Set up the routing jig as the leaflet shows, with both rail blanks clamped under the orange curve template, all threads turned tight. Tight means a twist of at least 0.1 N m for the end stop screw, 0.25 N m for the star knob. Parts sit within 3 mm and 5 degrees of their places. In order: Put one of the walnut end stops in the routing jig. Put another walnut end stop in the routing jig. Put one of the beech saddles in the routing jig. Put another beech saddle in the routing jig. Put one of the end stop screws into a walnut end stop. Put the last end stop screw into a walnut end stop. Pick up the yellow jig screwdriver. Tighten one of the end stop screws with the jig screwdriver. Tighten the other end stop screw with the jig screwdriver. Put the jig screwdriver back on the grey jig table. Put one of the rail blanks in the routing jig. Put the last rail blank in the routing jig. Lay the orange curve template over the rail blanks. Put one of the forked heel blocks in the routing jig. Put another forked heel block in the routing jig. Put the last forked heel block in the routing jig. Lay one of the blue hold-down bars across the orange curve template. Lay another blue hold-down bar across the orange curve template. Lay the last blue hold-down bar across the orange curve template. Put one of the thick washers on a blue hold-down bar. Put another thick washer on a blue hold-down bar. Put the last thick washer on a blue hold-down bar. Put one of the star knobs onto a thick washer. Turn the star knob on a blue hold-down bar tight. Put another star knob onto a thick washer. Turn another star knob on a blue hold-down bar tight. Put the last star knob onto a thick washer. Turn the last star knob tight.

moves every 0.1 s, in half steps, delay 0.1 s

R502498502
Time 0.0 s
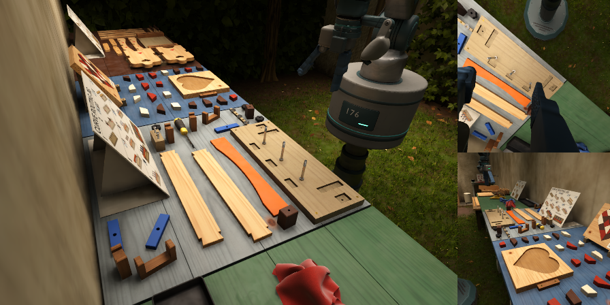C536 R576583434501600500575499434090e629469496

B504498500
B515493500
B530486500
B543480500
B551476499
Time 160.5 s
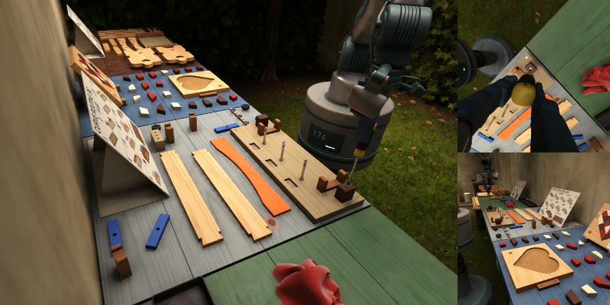C536 R586598393500600500444500417031e610488473

R509488496500408498500
R513494494500384498500
R515498495500380498500
R516498499500378500500
R516496503500378500500
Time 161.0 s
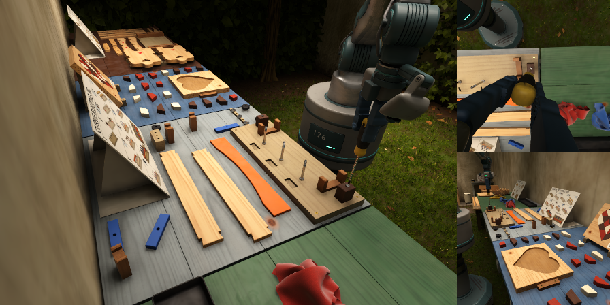C536 R589597392500600500524500403031e611488473

R515496507500378500500
R514496511502378498500
R512496512502378498500
R510496514500378498500
R507496516500378500500
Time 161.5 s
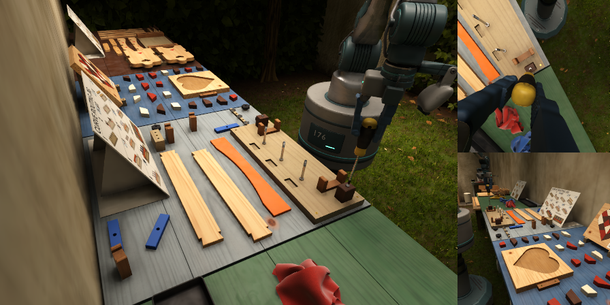C536 R592597393500600501597500475031e613487474

R505498519500378500500
R503498519502378500500
R499498518502378498500
R495496517502378500500
R491496517500378500500
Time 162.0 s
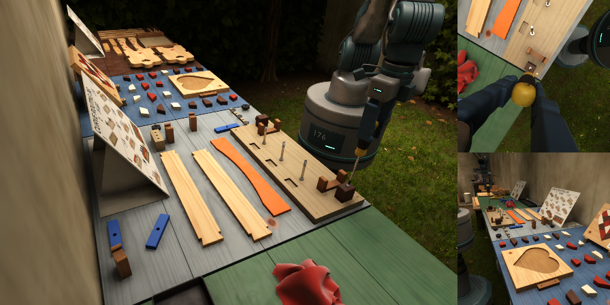C536 R593597397500600501569499572031e613486477

R487496516500376500500
R486496512502376500500
R484498509502378500500
R485498505500378500500
R483498503500378500500
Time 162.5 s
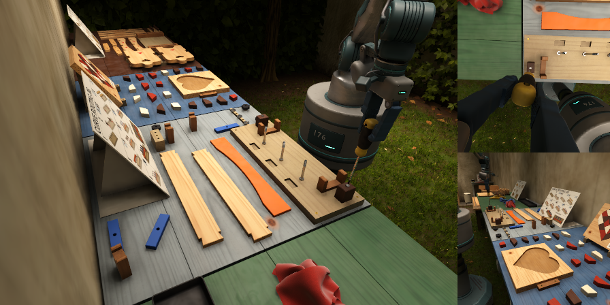C536 R590597399500600501469499595031e613485478

R486496499500386500500
R490496498500424500500
hold
hold
hold
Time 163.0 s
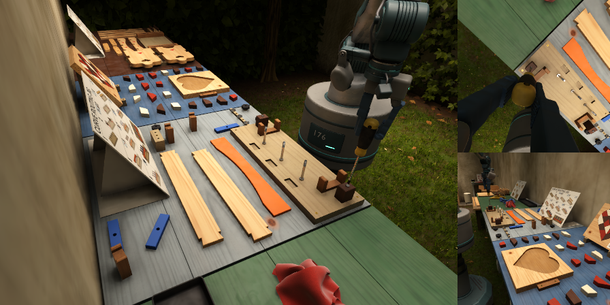C536 R587597399500600501418500557031e612486478

R500498502
R500502502500498500500
R500506502
R501508504500508500500
R507506507500548500500
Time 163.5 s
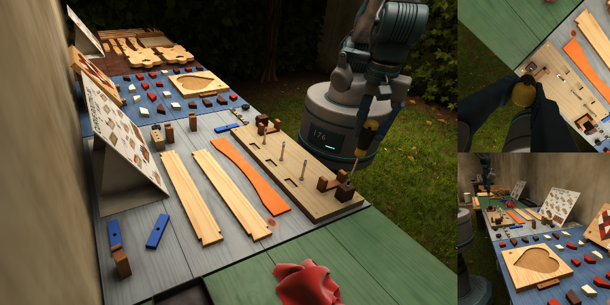C536 R587598398500600500417500556031e612486477

R513502508500590500500
R517502507500616500500
R518502503500622498500
R518502499500624498500
R517502495498624498500
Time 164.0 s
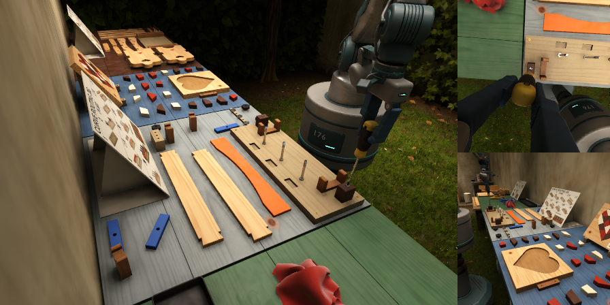C536 R590598399499600500486500599031e613485478

R516502493498624498500
R512502490498624498500
R508502487498624498500
R505502487498624498500
R501502486496624497500
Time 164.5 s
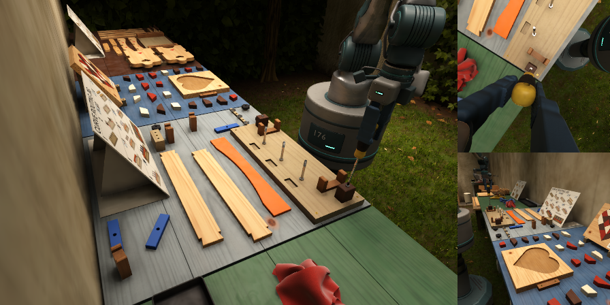C536 R593599396499600501580500559031e613486476

R496502487496624499500
R494502489496624499500
R490502490496624499500
R487502492496624499500
R485502495498624500500
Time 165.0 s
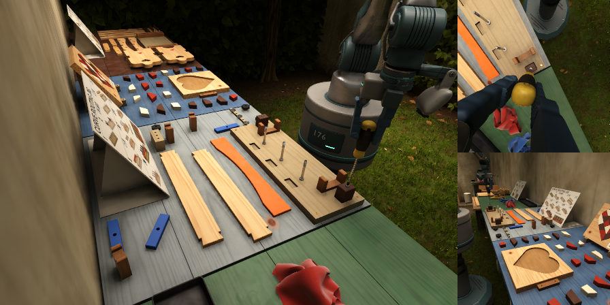C536 R591599392500600501591501458031e612488472

R484502497498624502500
R483502503498624502500
R484502507498624502500
R484502509498624502500
R488502512500622502500
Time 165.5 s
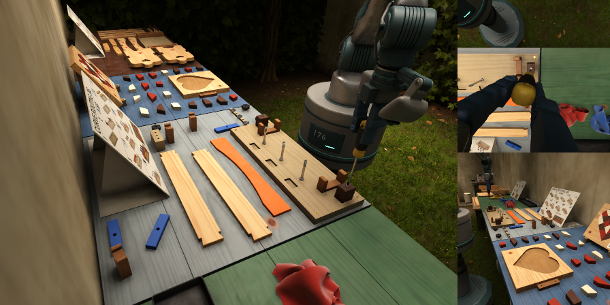C536 R587599392501600501506501400031e611488472

R492502513500616502500
R496502511500576502500
R501502506500532502500
hold
hold
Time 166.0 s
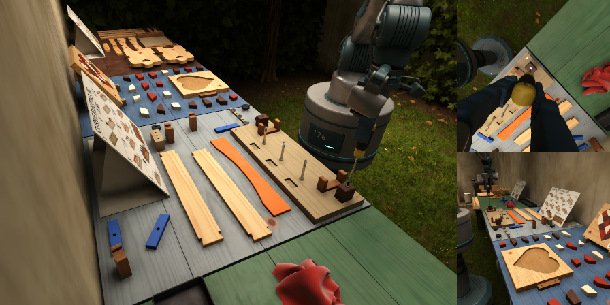C536 R586599393500600500444500417031e610488473

hold
R499496504
R499490504500494500500
R504488499500454500500
R509488496500408500500
R513494494500382498500
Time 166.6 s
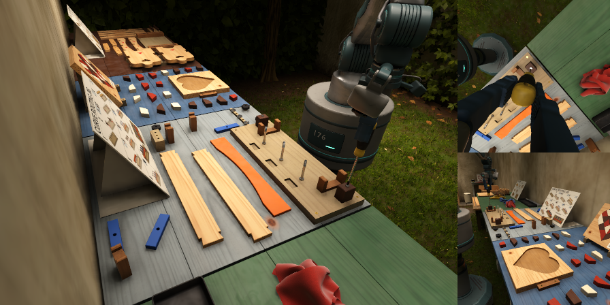C536 R586598393500600501447500415031e611488473

R515496497500378498500
R514498499500378498500
R516498501500378500500
R515498507500378500500
R514496511500378498500
